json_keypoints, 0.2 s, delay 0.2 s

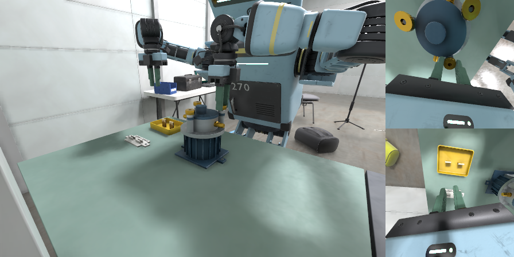R 429 -297 220, -1 0 -100, -30 95 0, 18. L 440 50 178, 0 -1 -100, -99 -10 0, 28. Base. Camera 915 335 311, -71 -61 -36, -65 76 -1
{"right": {"points": [429.7, -297.1, 340.0, 434.6, -315.3, 220.0, 423.3, -279.3, 220.0]}, "left": {"points": [440.0, 51.0, 298.0, 416.6, 47.3, 178.0, 463.8, 52.1, 178.0]}, "base": [0.0, 0.0, 0.000]}

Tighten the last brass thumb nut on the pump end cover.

{"right": {"points": [429.6, -297.4, 340.5, 434.5, -315.6, 220.5, 423.2, -279.5, 220.5]}, "left": {"points": [439.7, 51.4, 297.9, 426.1, 65.6, 177.7, 454.9, 35.6, 178.1]}, "base": [0.0, -0.1, 0.000]}
